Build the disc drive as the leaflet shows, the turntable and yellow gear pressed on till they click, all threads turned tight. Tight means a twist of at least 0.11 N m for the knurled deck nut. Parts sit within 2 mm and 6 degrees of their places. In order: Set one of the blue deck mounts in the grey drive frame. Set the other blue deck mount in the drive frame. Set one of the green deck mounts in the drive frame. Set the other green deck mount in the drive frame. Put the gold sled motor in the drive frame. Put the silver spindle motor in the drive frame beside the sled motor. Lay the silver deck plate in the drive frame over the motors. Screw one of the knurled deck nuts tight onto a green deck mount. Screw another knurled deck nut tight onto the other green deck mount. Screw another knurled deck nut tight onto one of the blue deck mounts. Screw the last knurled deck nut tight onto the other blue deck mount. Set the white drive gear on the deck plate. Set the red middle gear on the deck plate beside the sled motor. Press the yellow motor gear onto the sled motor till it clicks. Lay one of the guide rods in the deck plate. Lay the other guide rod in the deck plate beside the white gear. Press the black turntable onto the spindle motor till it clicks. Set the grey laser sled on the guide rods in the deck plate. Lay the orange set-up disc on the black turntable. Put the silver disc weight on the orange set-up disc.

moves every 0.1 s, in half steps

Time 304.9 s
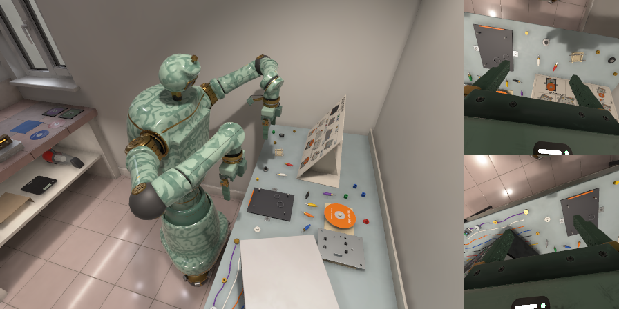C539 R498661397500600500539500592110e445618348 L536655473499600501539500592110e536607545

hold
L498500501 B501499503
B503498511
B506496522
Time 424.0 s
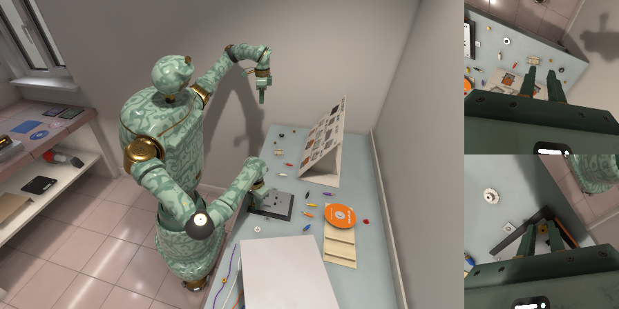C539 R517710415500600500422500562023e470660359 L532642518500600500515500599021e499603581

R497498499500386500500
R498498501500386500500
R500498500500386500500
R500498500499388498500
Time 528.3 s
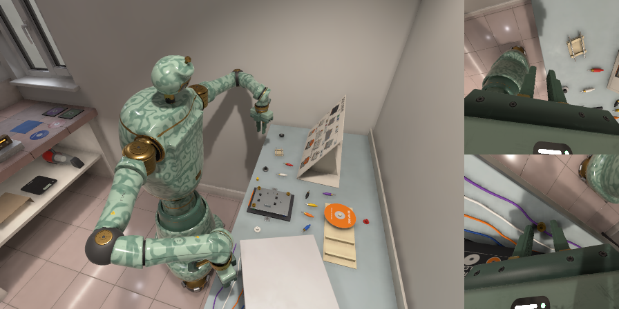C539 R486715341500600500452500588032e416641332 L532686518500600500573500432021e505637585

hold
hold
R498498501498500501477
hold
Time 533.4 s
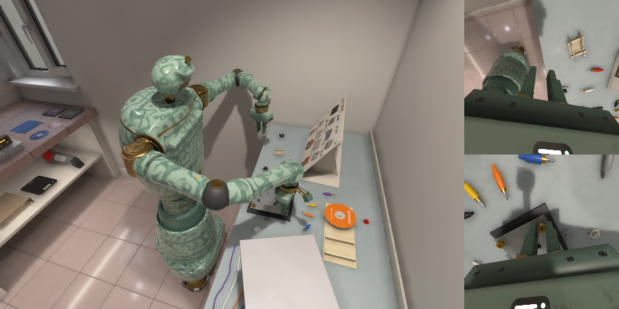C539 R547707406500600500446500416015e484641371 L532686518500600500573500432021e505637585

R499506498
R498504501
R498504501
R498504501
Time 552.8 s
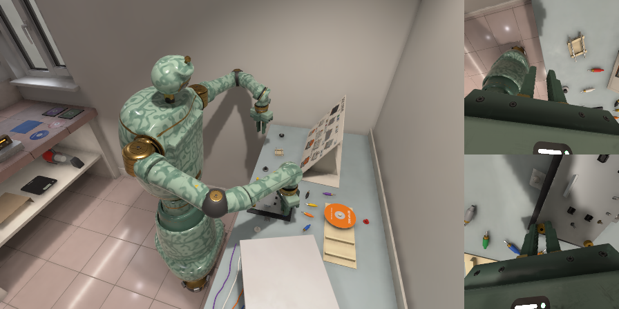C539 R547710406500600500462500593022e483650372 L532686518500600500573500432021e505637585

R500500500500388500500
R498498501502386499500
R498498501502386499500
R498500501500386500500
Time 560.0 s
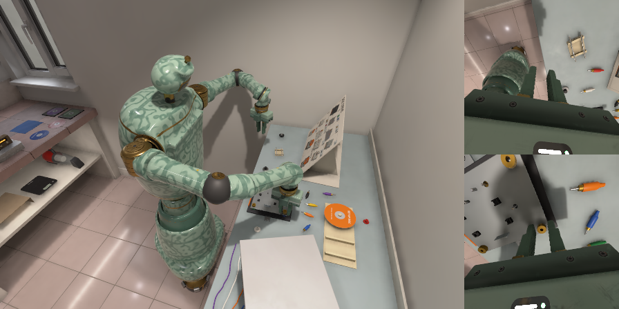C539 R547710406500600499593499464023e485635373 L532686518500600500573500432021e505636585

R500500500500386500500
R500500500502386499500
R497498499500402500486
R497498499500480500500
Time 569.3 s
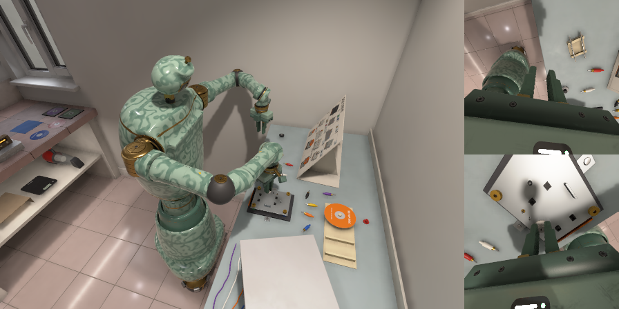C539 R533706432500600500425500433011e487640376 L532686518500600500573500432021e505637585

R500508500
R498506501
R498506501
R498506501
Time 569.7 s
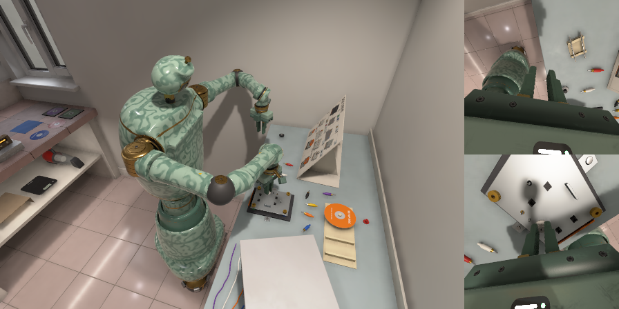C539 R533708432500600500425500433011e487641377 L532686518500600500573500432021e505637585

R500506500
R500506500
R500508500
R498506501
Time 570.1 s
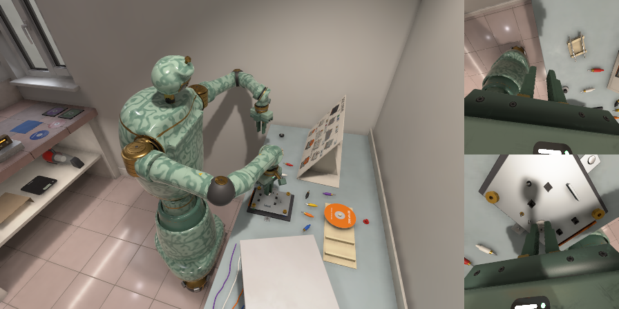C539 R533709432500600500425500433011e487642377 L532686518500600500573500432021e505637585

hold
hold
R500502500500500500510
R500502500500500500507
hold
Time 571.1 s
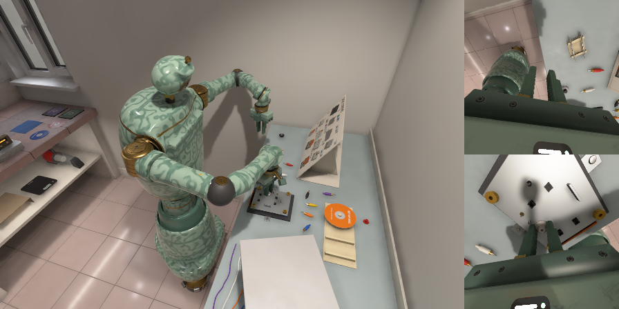C539 R533710432500600500426501433018e487643377 L532686518500600500573500432021e505637585

R497484499
R497468499
R495454497
R491446490
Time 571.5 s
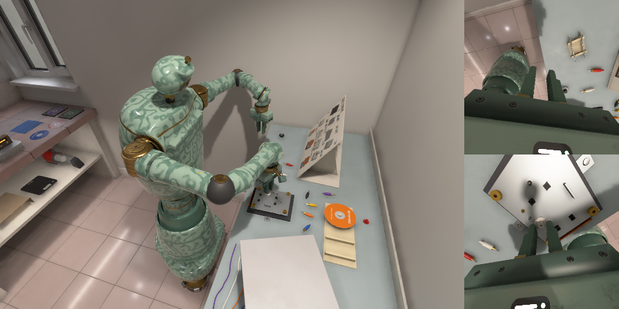C539 R533704432501600500425501433018e487639376 L532686518500600500573500432021e505637585

R476440472
R462438453
R448448435
R438464425
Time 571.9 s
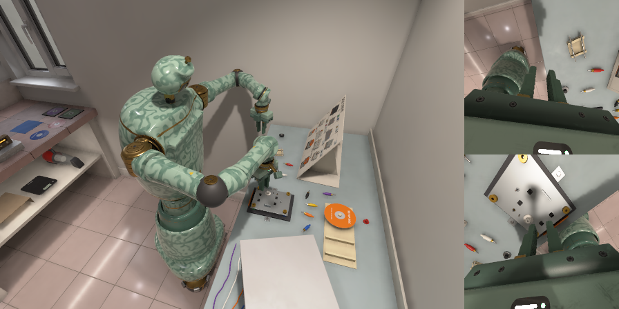C539 R526692423501600500425501433018e481632365 L532686518500600500573500432021e505637585

R435480420
R432488417
R432492417
R432492417
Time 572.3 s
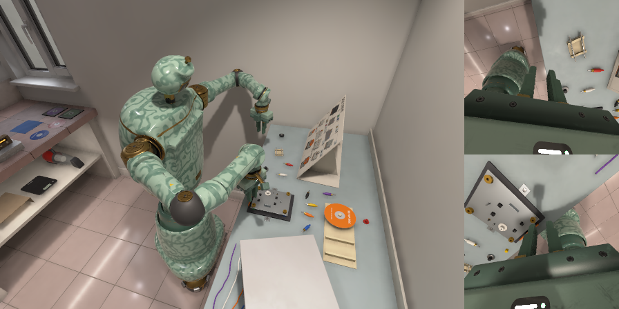C539 R512689406501600501425501433018e465630349 L532686518500600500573500432021e505637585

R432494417
R432494417
R434494416
R434494418
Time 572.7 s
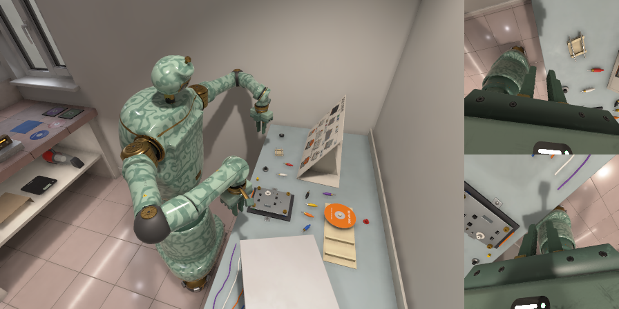C539 R498687388501600501425501433018e445629338 L532686518500600500573500432021e505637585

R438494425
R443496434
R453496444
R465498456
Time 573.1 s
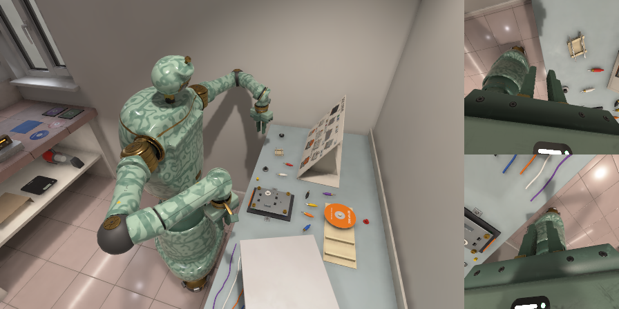C539 R486686374501600501425501433018e426630333 L532686518500600500573500432021e505637585

R480498477
R493498492
hold
R500500500
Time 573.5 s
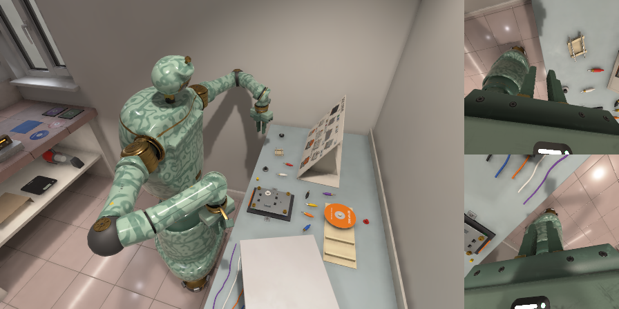C539 R484686371500600500425500433018e422630332 L532686518500600500573500432021e505637585

hold
hold
B501500499
B503498495
B506496490
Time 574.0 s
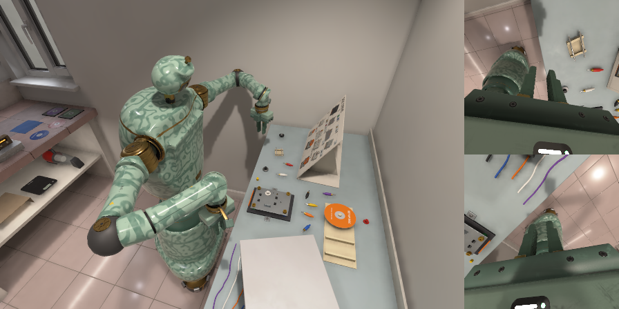C539 R484686371500600500425500434018e422630332 L532686518500600500573500431021e506637584

B510494484
B514493479
B517491474
B519489470
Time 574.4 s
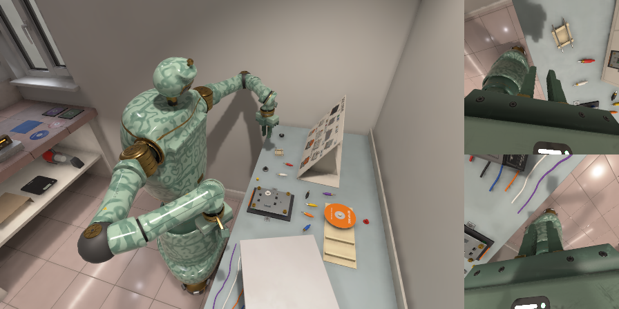C539 R482686362500600500421500438018e417630327 L539686506500600500568500427021e516637574

B521488466
B524487462
B526485460
B527484458
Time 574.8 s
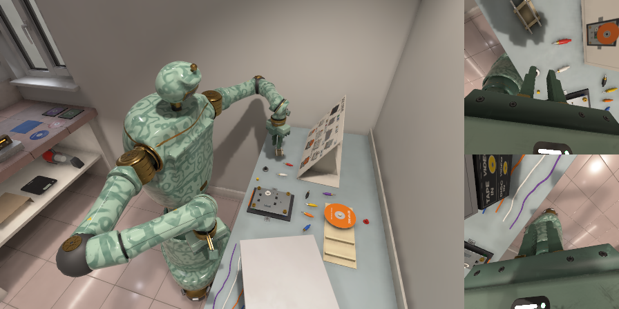C539 R477686346500600500415500447018e409630319 L549686483500600500560500420021e534637554

B527484456
B527484455
B528484455
B528484456
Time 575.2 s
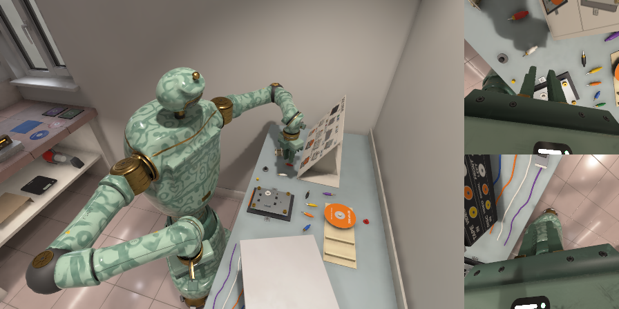C539 R468686329500600500409500459018e397630311 L558686455500600500549500413021e552637527

B527484458
B525485460
B524487462
B522488465
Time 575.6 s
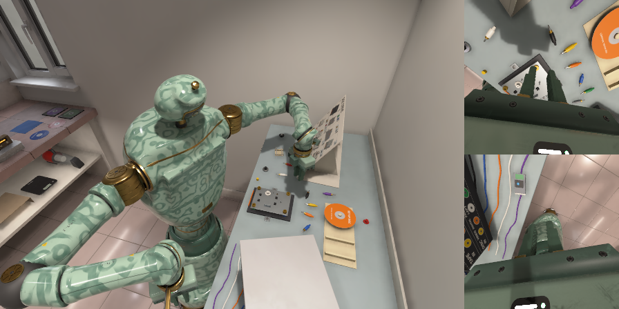C539 R458686314500600500405500470018e386630305 L563686428500600500538500408021e566637501

B519489469
B516490474
B514492479
B511495484
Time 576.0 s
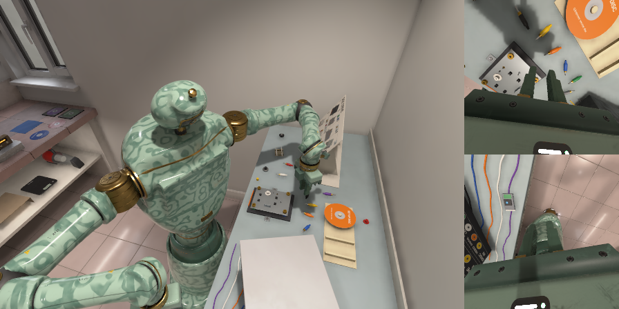C539 R450686305500600500402500478018e378630301 L564686410500600500531500405021e573637482

B507497489
hold
hold
hold
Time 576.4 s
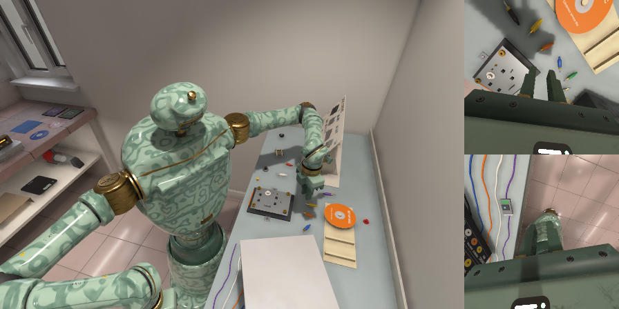C539 R449686303500600500402500480018e376630301 L564686406500600500529500404021e574637478

hold
hold
hold
hold
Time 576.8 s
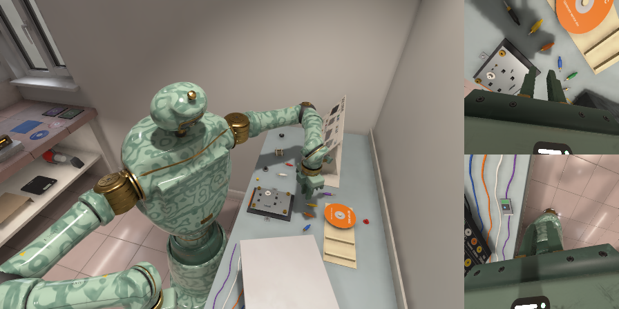C539 R449686303500600500402500480018e376630301 L564686406500600500529500404021e574637478

L515474498500478500507
L535452494500456500500
L560452490500440500500
L580466486500434500500
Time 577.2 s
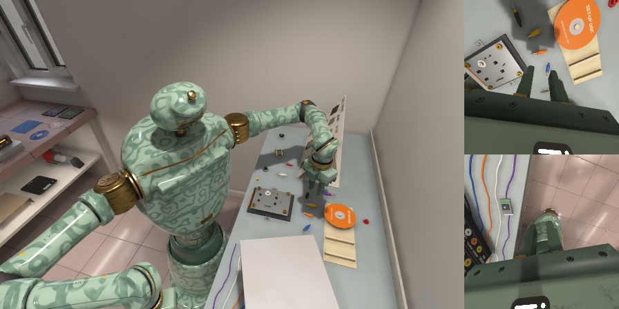C539 R449686303500600500402500480018e376630301 L574678404500600500559500419028e575634477

L591478483500432500500
L597486483500432500500
L597494483500432500500
L597500483499432499500
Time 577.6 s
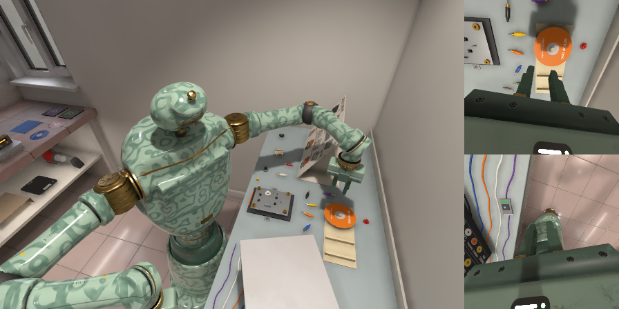C539 R449686303500600500402500480018e376630301 L594676400499600501590501457028e577632471

L596508484500430497500
L593518484500430497500
L590532484499432499500
L584548485499432499500
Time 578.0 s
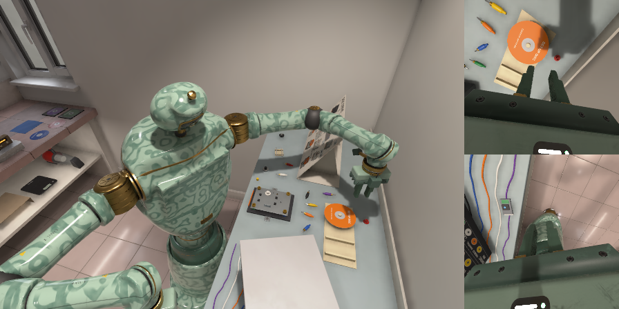C539 R449686303500600500402500480018e376630301 L614681397499600500600501507028e578633461

L570566488500432497500
L555580490500432497500
L538586494500434497500
L525586496500436497500
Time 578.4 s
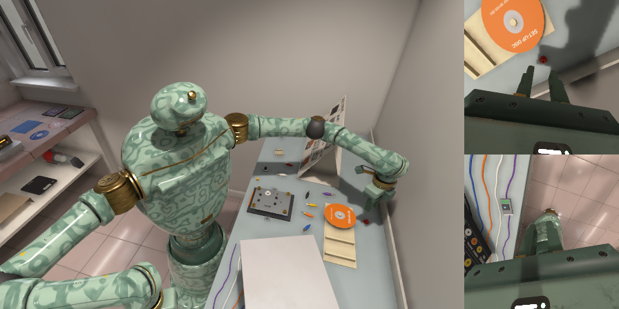C539 R449686303500600500402500480018e376630301 L624697395499600500584501553028e579638452

L513576498499446499500
L504560498499460499500
L500534500499478499500
L500512500
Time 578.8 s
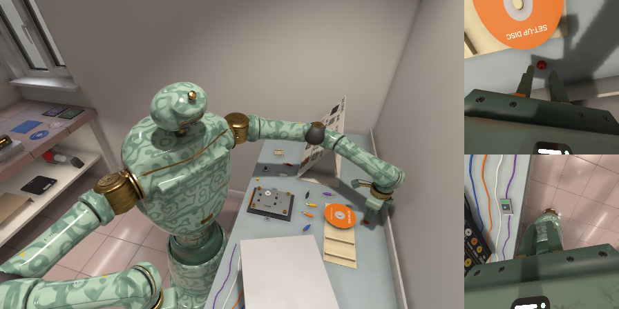C539 R449686303500600500402500480018e376630301 L625708394499600499568501573028e579643449

hold
L499500501501500499500
hold
L499498501500500500500
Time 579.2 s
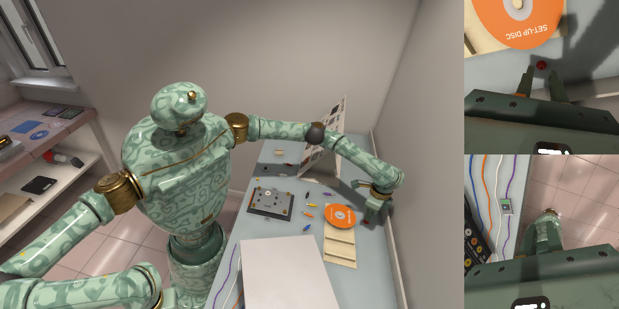C539 R449686303500600500402500480018e376630301 L625708395500600500568500573028e578643449

L500502500
L500516500
L500532500
L500534500e500508492
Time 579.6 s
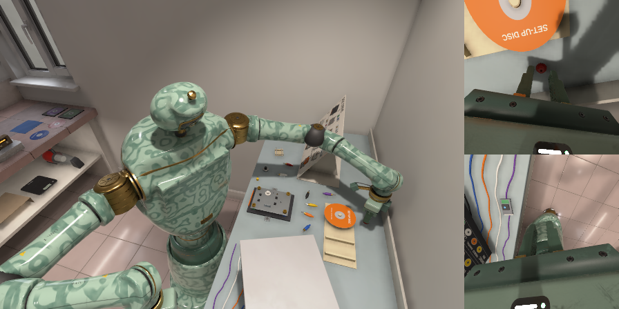C539 R449686303500600500402500480018e376630301 L626712395499600500568501573028e578645448

L500528500
L500514500
hold
hold
L499500501500500500480
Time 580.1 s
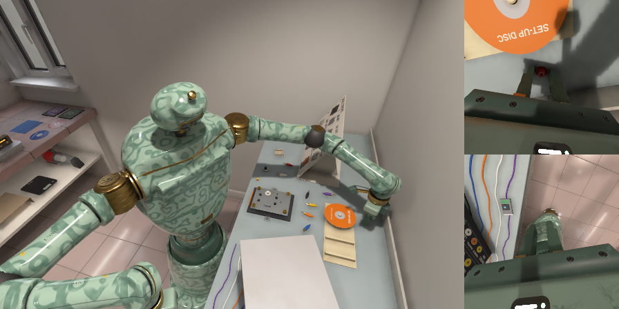C539 R449686303500600500402500480018e376630301 L626715394500600500568501573028e578646447

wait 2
L500498500
hold
L499498499500500500496
hold
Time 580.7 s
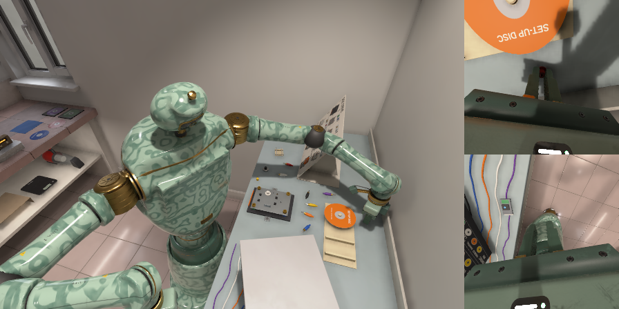C539 R449686303500600500402500480018e376630301 L626715394499600500568501573010e578646447

L499498501
hold
hold
L500488500
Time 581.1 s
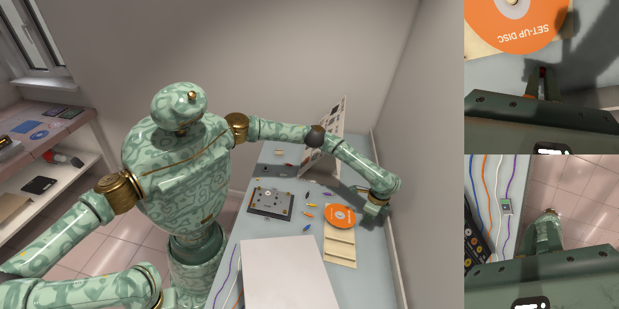C539 R449686303500600500402500480018e376630301 L626715394499600500568500573010e578646447

L500476500
L496462499
L486454495
L460446488
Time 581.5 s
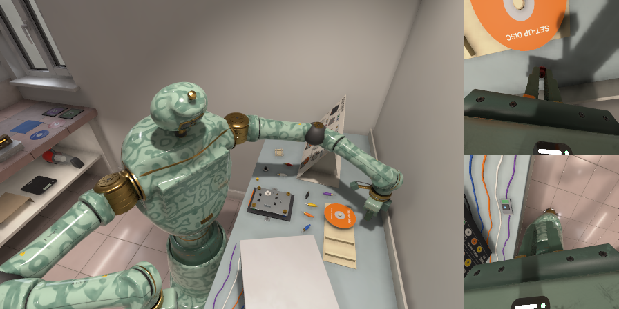C539 R449686303500600500402500480018e376630301 L624708394500600500568500573010e579643449

L435446479
L414460473
L402476468
L398490467499500501500
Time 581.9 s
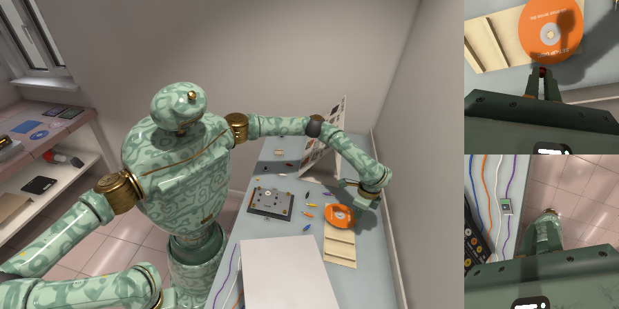C539 R449686303500600500402500480018e376630301 L608700389500600500568500573010e579638455

L396498465
L395500467
L395500467
L394500465e500490473
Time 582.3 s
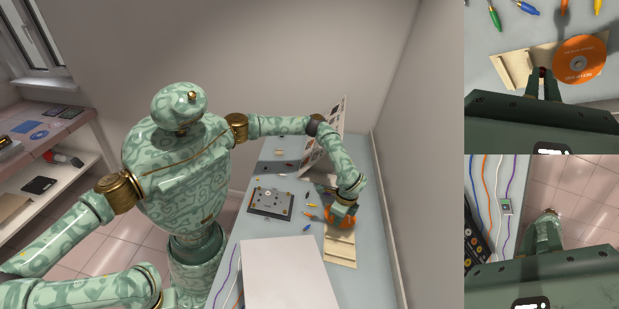C539 R449686303500600500402500480018e376630301 L586699382500600500568500573010e579638454

L395502464e500488465
L395502464
L395502467
L395500467
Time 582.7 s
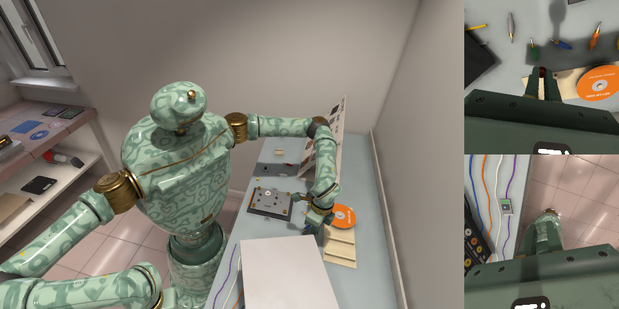C539 R449686303500600500402500480018e376630301 L564700375500600500568500573010e579636445

L398500467
L404500469
L414500473499500501500
L431498478
